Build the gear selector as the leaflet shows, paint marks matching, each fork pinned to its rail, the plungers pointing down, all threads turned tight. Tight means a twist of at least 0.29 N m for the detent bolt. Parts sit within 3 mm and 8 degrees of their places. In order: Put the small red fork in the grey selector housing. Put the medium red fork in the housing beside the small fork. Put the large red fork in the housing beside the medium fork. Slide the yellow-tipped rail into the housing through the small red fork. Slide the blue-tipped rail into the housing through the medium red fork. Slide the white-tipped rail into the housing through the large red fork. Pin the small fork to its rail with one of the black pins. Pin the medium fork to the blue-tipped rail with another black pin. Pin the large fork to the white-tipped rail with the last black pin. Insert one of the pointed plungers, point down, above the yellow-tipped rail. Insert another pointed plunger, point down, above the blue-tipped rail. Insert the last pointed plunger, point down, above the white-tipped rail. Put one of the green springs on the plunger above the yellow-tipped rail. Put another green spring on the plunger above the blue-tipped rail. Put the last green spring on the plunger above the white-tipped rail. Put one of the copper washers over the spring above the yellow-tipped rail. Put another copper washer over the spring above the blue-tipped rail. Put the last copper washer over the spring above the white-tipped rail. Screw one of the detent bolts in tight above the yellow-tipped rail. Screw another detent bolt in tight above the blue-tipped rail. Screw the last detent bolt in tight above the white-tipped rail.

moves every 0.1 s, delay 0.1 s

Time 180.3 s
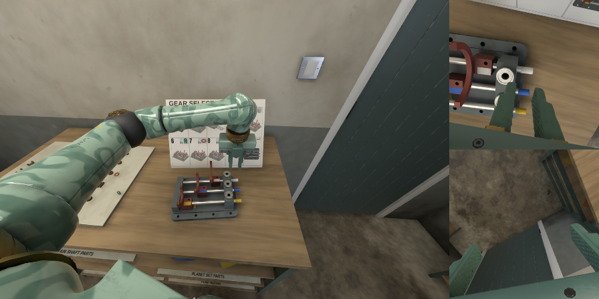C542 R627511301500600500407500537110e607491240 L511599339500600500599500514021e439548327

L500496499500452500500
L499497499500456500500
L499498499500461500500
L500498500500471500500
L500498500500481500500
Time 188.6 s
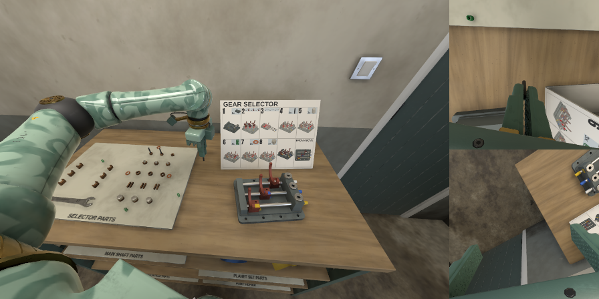C542 R627511301500600500407500537110e607491240 L486594346500600500525500597004e418538324

L546499465500491499500
L545499465500491499500
L545500465500490500500
L546500466500490500500
L545501467499491499500
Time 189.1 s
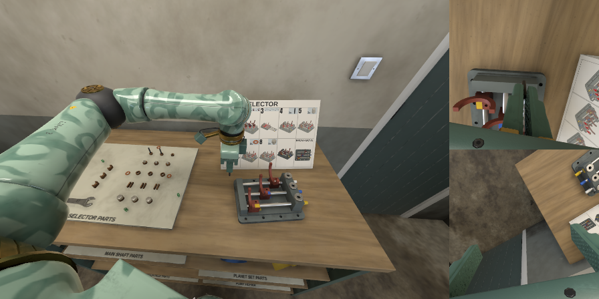C542 R627511301500600500407500537110e607491240 L508594329500600500509500600004e435535327

L541510469500492499500
L535521473500492499500
L522528483500495499500
L509529493
L501519499
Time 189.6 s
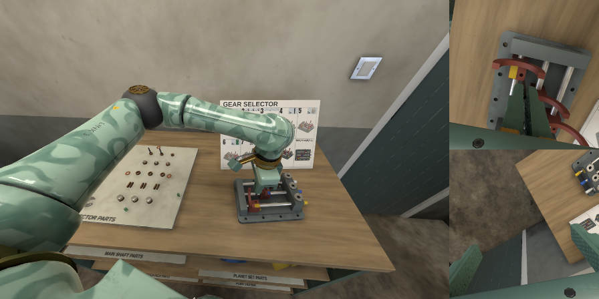C542 R627511301500600500407500537110e607491241 L527602314500600500494500600004e456537327

hold
hold
hold
L499502500
L499504500
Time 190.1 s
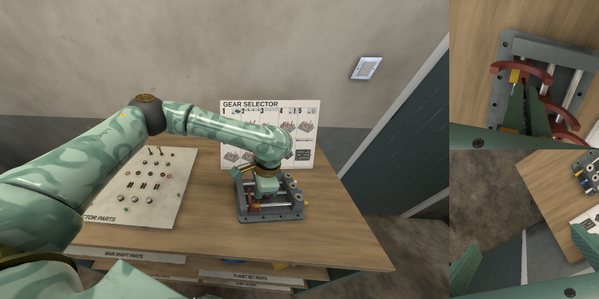C542 R627511301500600500407500537110e607491240 L528607314501600500494500600004e456540327

L499504499
L499503499
L500503499
L500503500
hold
